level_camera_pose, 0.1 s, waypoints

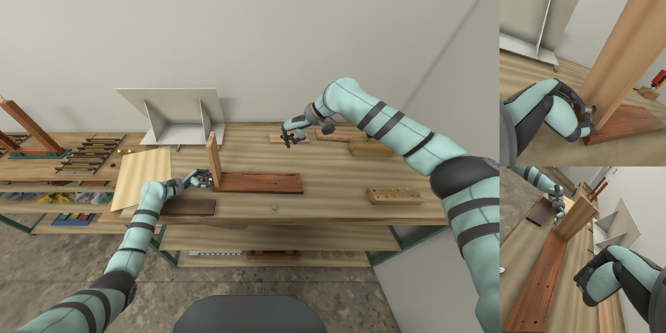R 130 367 448, 2 100 -1, -91 2 41, 0, tips 17 37 67, 14 40 104, 5 37 62. L -149 537 438, 95 31 -3, -3 0 -100, 4, tips 14 -27 90, 15 -48 91, 5 -38 53. Base. Head 0 42. Camera 585, 0 72 69, 100 0 0
R533592362502600499409502541000t500500500i500500500m500500500 L463634360595531497497500400004t500500500i500500500m500500500 B500500500 E500500

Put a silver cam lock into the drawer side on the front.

Rt500501500 L464634360595531497497500400000t502494497i501505498 B499500500 E501500
